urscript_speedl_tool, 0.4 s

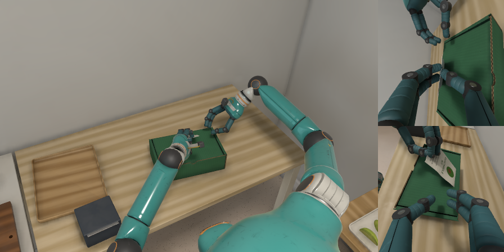R 111 888 976, -68 70 -21, -48 -20 86, 21, tips 0 -20 145, 12 19 147, -12 19 147. L 23 876 902, 25 44 86, 22 84 -49, 0, tips 0 6 145, 12 -6 146, -12 -7 146. Base. Camera 1028, 2 67 74, 100 -3 0

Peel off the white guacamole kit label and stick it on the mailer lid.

speedl(in_tool([0.029, 0.008, 0.045, 0.00, 0.00, 0.00]), a=5) # right
rq_move(211) # right
set_thumb([0.000, 0.000, 0.000]) # right
set_index([0.000, 0.000, 0.000]) # right
set_middle([0.000, 0.000, 0.000]) # right
speedl(in_tool([-0.012, 0.086, 0.009, -0.20, -0.03, -0.12]), a=5) # left
rq_move(255) # left
set_thumb([0.000, 0.000, 0.000]) # left
set_index([0.000, 0.000, 0.000]) # left
set_middle([0.000, 0.000, 0.000]) # left
set_base([0.000, 0.000, 0.000])
